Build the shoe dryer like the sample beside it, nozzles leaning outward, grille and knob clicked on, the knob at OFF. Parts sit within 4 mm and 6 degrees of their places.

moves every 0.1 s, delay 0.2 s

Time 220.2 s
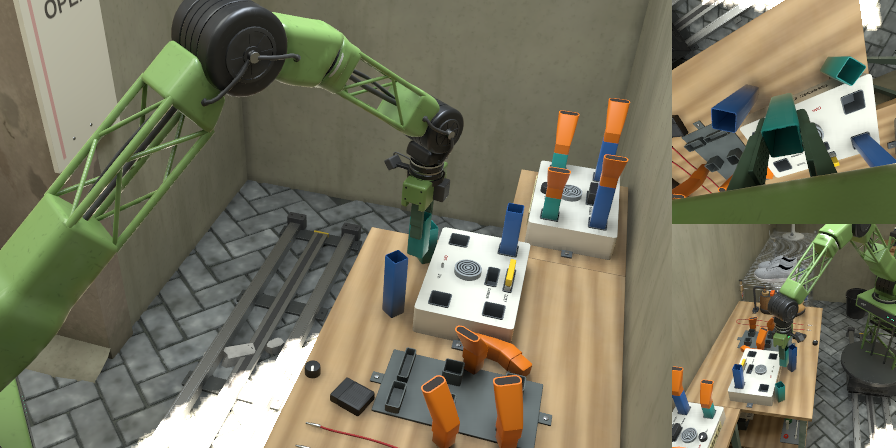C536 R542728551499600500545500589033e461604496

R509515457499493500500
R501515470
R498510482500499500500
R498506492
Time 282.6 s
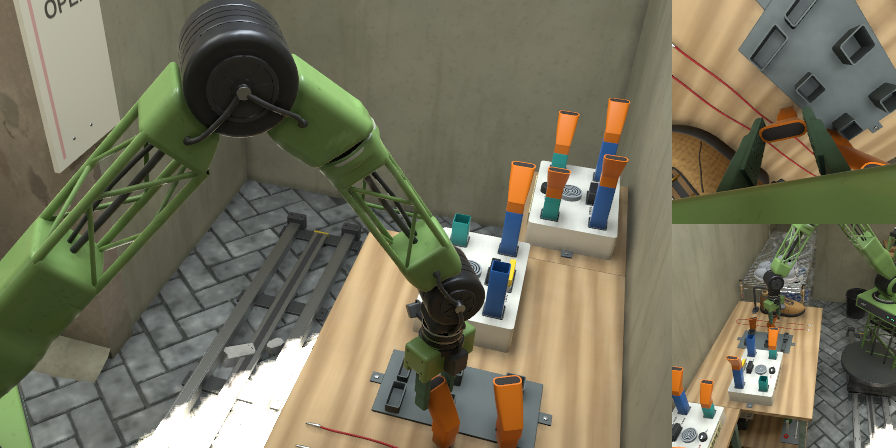C536 R539745462500600500577500564046e470591446

R500492500
R500479500
R500464501500499500500
R501451502500498500500
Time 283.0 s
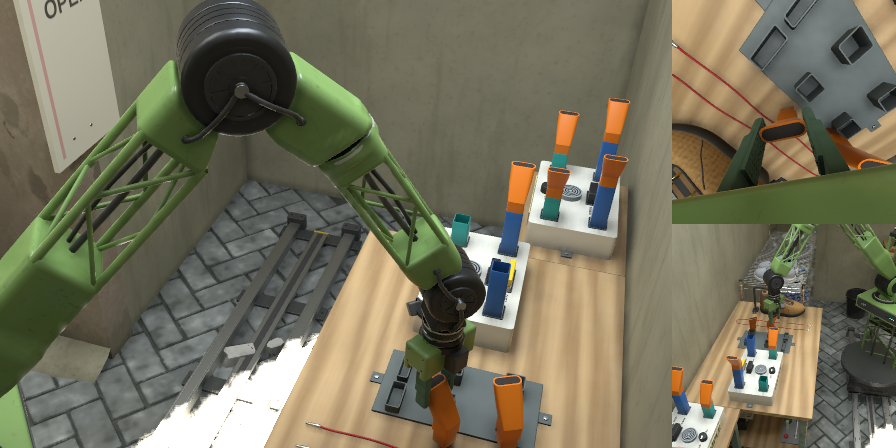C536 R539743462500600500577500564045e469590446

R504445507500492500500
R510445515500482500500
R515457523499473500500
R517473528499467500500
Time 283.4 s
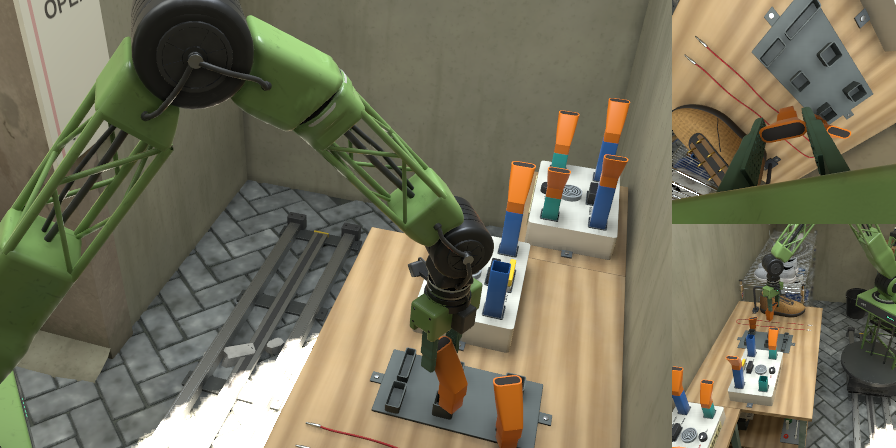C536 R540722464500600500570499571045e459581444

R519484530500465500500
R520487530501464500500
R519487529500464500500
R519488530500464500500
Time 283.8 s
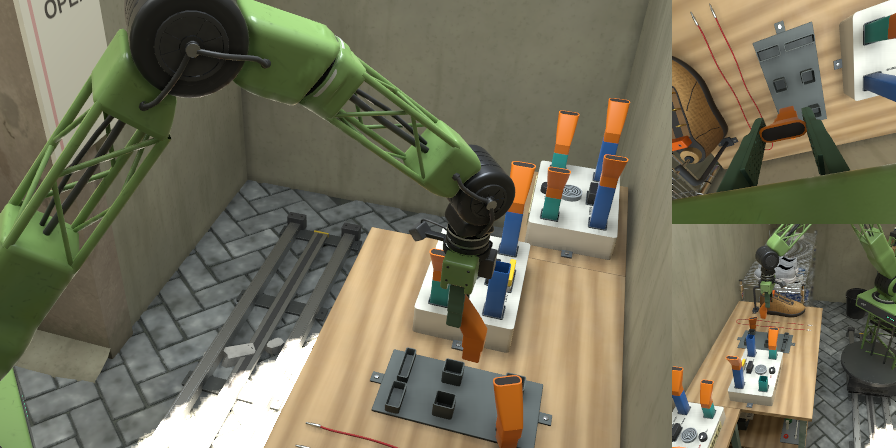C536 R548710476500600500528500596045e456580449

R519487530500465500500
R519487529500465500500
R519488530501464500500
R520487530501464500500
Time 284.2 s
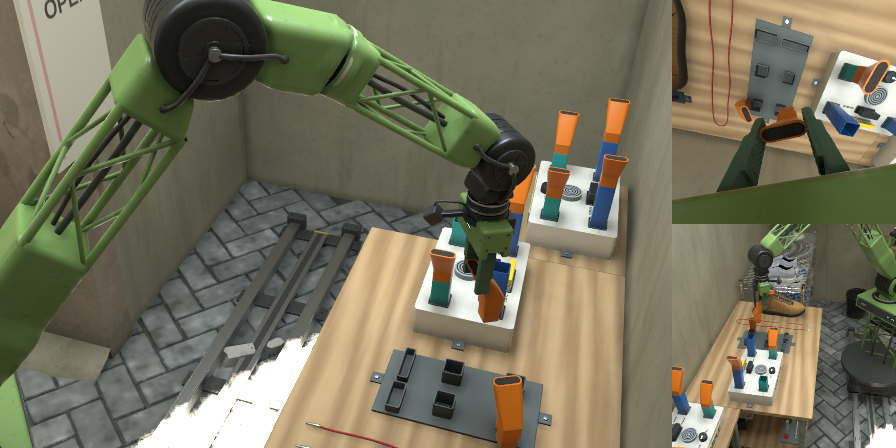C536 R556704489500600499474500597045e460584456

R520487529500464499500
R519487530500464499500
R518489529500466500500
R517492527500468500500
